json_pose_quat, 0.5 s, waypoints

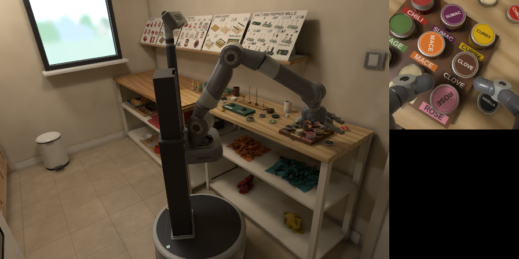R 652 -50 69, 33 44 -83, 86 -49 9, 53, tips 0 -40 161, 30 124 157, 0 37 164, -30 125 157. Base. Camera 3 -1243 675, 2 91 -42, 100 -5 -8
{"arm": {"position": [0.652, -0.050, 0.069], "rotation": [0.107, -0.822, -0.491, -0.267], "gripper": 0.053, "thumb": [0.000, -0.040, 0.161], "index": [0.030, 0.124, 0.157], "middle": [0.000, 0.037, 0.164], "ring": [-0.030, 0.125, 0.157]}, "base": [0.000, 0.000, 0.000]}

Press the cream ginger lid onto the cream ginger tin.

{"arm": {"position": [0.772, 0.048, 0.073], "rotation": [0.008, -0.950, -0.252, -0.182], "gripper": 0.054, "thumb": [0.000, -0.040, 0.162], "middle": [0.000, 0.038, 0.164], "ring": [-0.030, 0.124, 0.157]}}
